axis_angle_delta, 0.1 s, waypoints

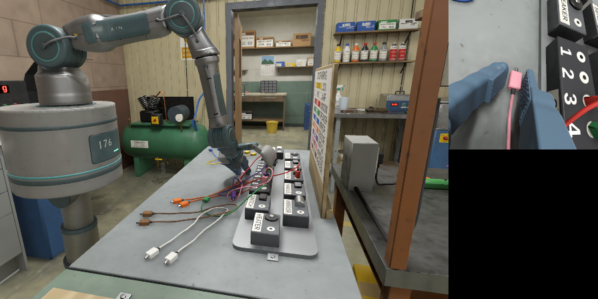R 588 266 881, 24 68 -69, 97 -15 18, 22. Base. Camera 735 -749 1237, -22 94 -25, 97 22 -2

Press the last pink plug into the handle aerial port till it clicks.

position: 0.0 -0.2 0.1; rotation: -0.45 0.12 0.88 0.4
base: 0.0 0.0 0.0
